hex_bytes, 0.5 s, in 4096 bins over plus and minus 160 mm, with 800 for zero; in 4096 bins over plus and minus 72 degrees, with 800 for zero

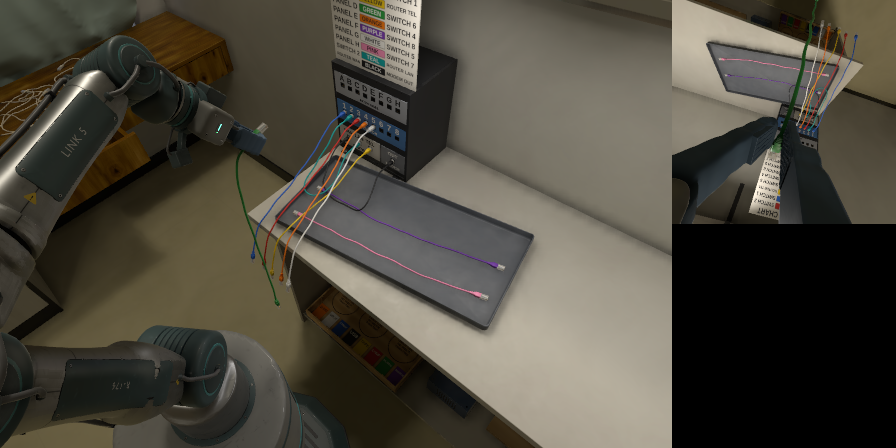R -187 469 583, 43 80 42, -72 3 69, 10. Base. Camera 1681, -7 77 64, 100 9 0

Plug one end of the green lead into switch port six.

82B803D4084B8FA832FFF800800800
